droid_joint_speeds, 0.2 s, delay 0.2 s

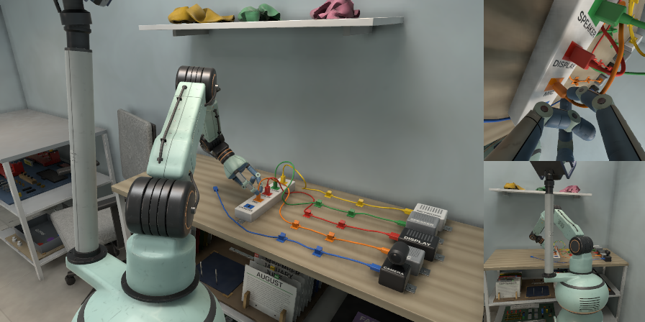R joints -32 45 86 133 -80 -32, 455 111 67, 1 -77 -63, 0 -63 77, 19, tips 0 29 103, 9 7 148, -9 8 149. Torso joints 228. Base. Camera -431 -518 622, 73 57 -37, 60 -80 -3

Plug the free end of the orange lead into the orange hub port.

[0.00, 0.00, -0.01, 0.00, -0.01, 0.00, 0.95, 0.000, 0.000, 0.000, 0.000, 0.000, 0.000, 0.000, 0.000, 0.000, 0.000, 0.000, 0.000, 0.00]
